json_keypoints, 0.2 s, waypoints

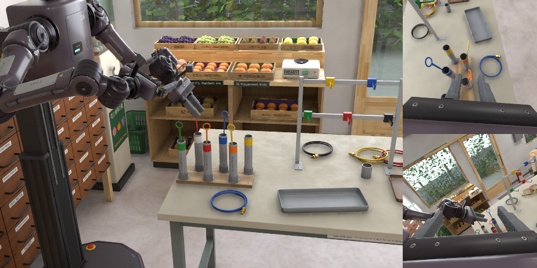R 506 -281 1329, 27 96 -7, 87 -28 -42, 110. L 563 -15 1109, 62 1 -79, -14 -98 -12, 31. Base. Camera 908 -1516 1723, -20 89 -42, 98 20 -4
{"right": {"points": [472.8, -396.0, 1337.3, 449.4, -262.8, 1356.0, 562.0, -298.9, 1301.9]}, "left": {"points": [488.9, -16.4, 1203.6, 559.4, -40.4, 1106.2, 566.8, 9.5, 1112.5]}, "base": [0.0, 0.0, 0.000]}

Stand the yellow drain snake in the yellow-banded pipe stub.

{"right": {"points": [473.3, -395.3, 1337.5, 449.7, -262.1, 1356.0, 562.4, -298.1, 1302.2]}, "left": {"points": [537.5, -20.8, 1201.0, 606.6, -41.5, 1101.8, 613.1, 8.4, 1108.8]}, "base": [0.1, 0.0, 0.000]}
